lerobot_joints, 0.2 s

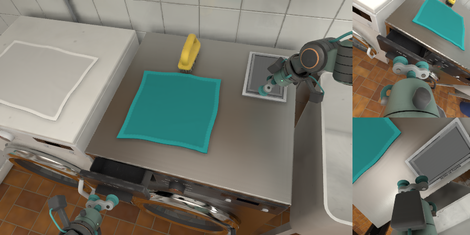R joints 129 16 -6 68 -14 -36 -27, 736 -376 929, 43 16 -89, 35 -94 1, 40. L joints 133 16 10 99 -17 2 -35, 680 174 901, 62 -46 -64, -52 -85 11, 40. Torso joints 549. Camera 441 45 1499, 50 -20 -84, -48 -87 -8
{"right_j1.pos": 128.6, "right_j2.pos": 16.1, "right_j3.pos": -6.3, "right_j4.pos": 67.6, "right_j5.pos": -14.1, "right_j6.pos": -36.3, "right_j7.pos": -27.4, "right_grip.pos": 100, "left_j1.pos": 132.8, "left_j2.pos": 16.2, "left_j3.pos": 9.5, "left_j4.pos": 99.2, "left_j5.pos": -16.9, "left_j6.pos": 2.4, "left_j7.pos": -34.9, "left_grip.pos": 100, "t1.pos": 548.9}

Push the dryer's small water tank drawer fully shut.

{"right_j1.pos": 128.6, "right_j2.pos": 16.1, "right_j3.pos": -6.3, "right_j4.pos": 67.6, "right_j5.pos": -14.1, "right_j6.pos": -36.4, "right_j7.pos": -27.5, "right_grip.pos": 100, "left_j1.pos": 123.9, "left_j2.pos": 20.4, "left_j3.pos": 9.3, "left_j4.pos": 96.3, "left_j5.pos": -28.0, "left_j6.pos": 8.7, "left_j7.pos": -47.6, "left_grip.pos": 100, "t1.pos": 548.9}
